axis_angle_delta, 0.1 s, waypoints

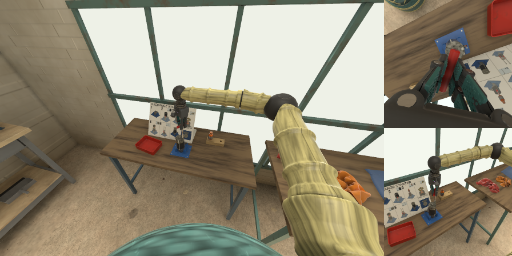R 810 -10 276, 0 0 -100, 86 52 0, 14. Camera 135 -9 819, 76 -8 -64, -10 -99 0

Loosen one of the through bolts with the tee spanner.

position: 0.0 -0.1 0.0; rotation: 0.00 0.00 -1.00 21.0; gripper: 0.0
